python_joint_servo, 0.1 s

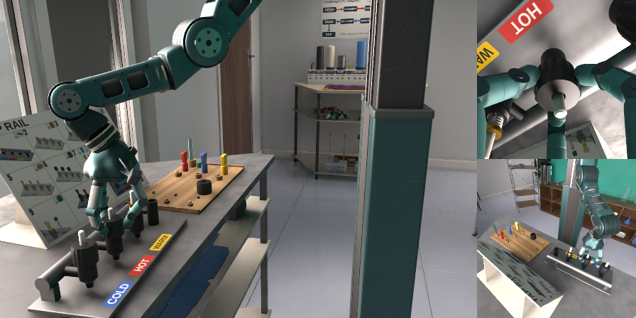R joints -36 36 42 8 -111 15, 423 259 99, 10 3 -99, 93 36 10, 36, tips 0 -26 152, 23 13 152, -22 13 152. Torso joints 808. Base. Camera 43 930 439, 18 -94 -29, -98 -18 -3
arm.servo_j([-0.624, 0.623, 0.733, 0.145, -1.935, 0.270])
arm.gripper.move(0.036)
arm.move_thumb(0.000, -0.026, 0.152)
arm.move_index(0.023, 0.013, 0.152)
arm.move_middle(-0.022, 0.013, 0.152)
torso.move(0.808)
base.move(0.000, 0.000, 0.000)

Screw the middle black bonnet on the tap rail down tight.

arm.servo_j([-0.579, 0.566, 0.844, 0.381, -1.867, 0.718])
arm.gripper.move(0.021)
arm.move_thumb(0.000, -0.010, 0.145)
arm.move_index(0.004, 0.002, 0.142)
arm.move_middle(-0.002, 0.001, 0.141)
